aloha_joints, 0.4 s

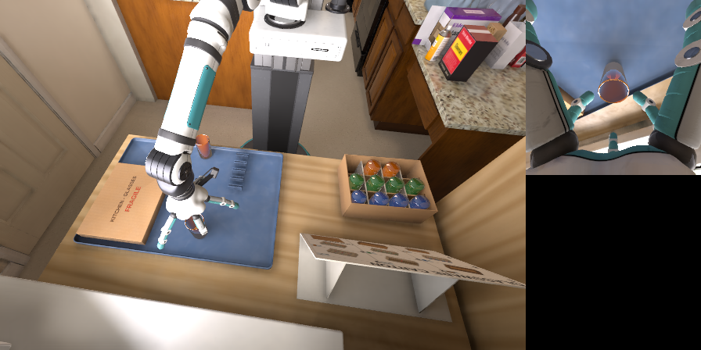R joints 15 67 60 0 53 -19, 726 -174 907, 0 0 -100, 100 7 0, 158, tips 0 -118 127, 111 -36 129, 25 35 147, -69 95 129, -40 -13 147. Torso joints 806. Base. Camera 986 47 1552, -56 -6 -83, -14 99 2
[0.257, 1.175, 1.043, 0.003, 0.927, -0.328, 1.00, 0.000, -0.118, 0.127, 0.111, -0.036, 0.129, 0.025, 0.035, 0.147, -0.069, 0.095, 0.129, -0.040, -0.013, 0.147, 0.806, 0.000, 0.000, 0.000]

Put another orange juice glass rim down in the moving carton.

[0.257, 1.197, 1.034, 0.003, 0.911, -0.329, 1.00, 0.000, -0.118, 0.127, 0.111, -0.036, 0.130, 0.025, 0.036, 0.147, -0.069, 0.095, 0.129, -0.040, -0.013, 0.146, 0.806, 0.000, 0.000, 0.000]
